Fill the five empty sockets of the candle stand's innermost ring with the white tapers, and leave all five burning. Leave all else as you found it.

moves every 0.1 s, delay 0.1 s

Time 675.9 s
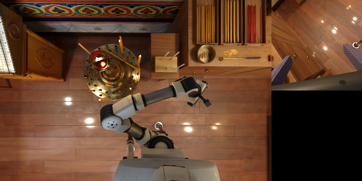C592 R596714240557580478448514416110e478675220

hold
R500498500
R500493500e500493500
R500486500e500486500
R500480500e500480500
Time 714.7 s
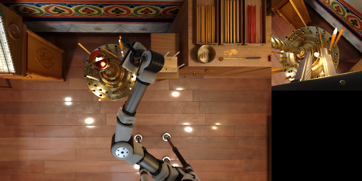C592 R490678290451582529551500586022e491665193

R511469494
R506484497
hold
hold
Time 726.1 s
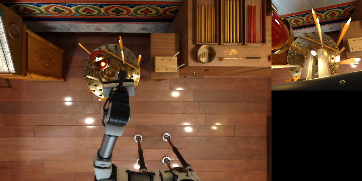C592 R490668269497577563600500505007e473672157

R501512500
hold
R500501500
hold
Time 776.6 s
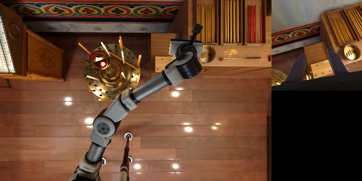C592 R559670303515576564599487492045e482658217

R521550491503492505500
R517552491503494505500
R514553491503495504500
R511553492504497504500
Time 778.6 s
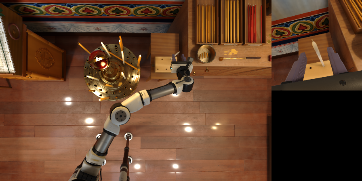C592 R570737303500565576600500501045e488689221

R500507509
hold
R500501502
hold
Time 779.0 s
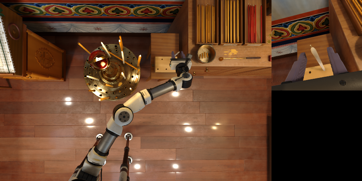C592 R570740306500565576600500500045e490691220

R500500500500500500460
R500500499500500501460
R500500500500500501460
R500500500500500500500
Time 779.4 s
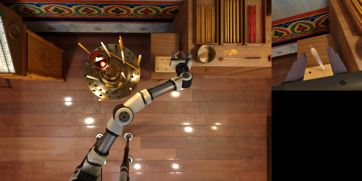C592 R570739306499564576600500500045e490691220

hold
hold
R500500500500500500462
hold
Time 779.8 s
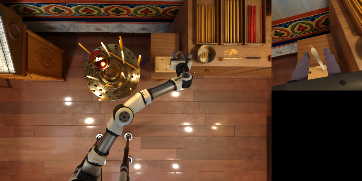C592 R570740306500565576600500500016e490691220

hold
hold
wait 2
R500487500
R500472500
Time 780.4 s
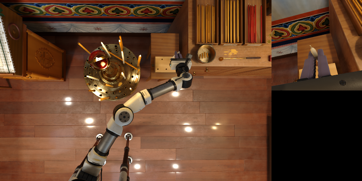C592 R570739306500565576600500500007e490690220

R499457500
R500449500
R500445498500498499500
R499444493499496498500
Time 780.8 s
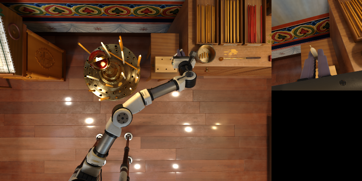C592 R570720306500565576600500501007e490680219

R497445487498494497500
R494446481498491496500
R491449476498490495500
R488450473498490495500
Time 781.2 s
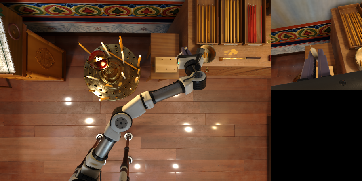C592 R568697300495567574599495511007e489668217

R484453471497490495500
R481455470496490493500
R477459468496492491500
R473463467495495489500
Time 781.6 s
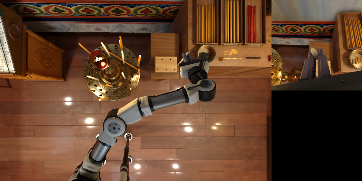C592 R562679289492570571596488523007e484659217

R469470466495498485500
R465478465494501482500
R461489464494503480500
R459498465493505478500
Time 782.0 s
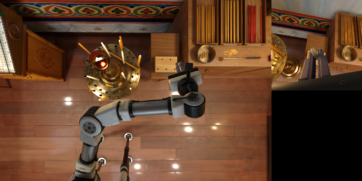C592 R548665272508575566590466527007e454652222

R459508466493506477500
R460515467493506477500e426542507
R460520469494506478500e431552502
R461523472495506479500
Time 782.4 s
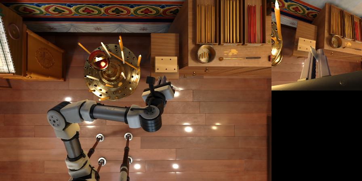C592 R532667260534573559579444524007e429661225

R464522477496505482500
R468518482497504485500
R475514487498504489500
R481509492499503492500
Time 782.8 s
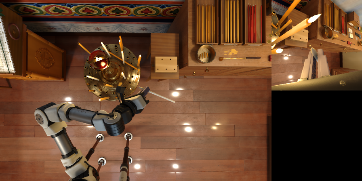C592 R515677249558563551562425522006e402688219

R489505496499502496500
hold
hold
hold
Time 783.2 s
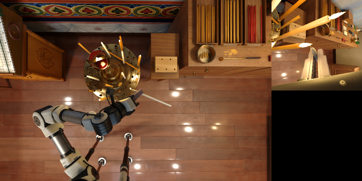C592 R511678248563560549558422522006e398692217

Re497497499
hold
Re487479491
R500501500e485475489
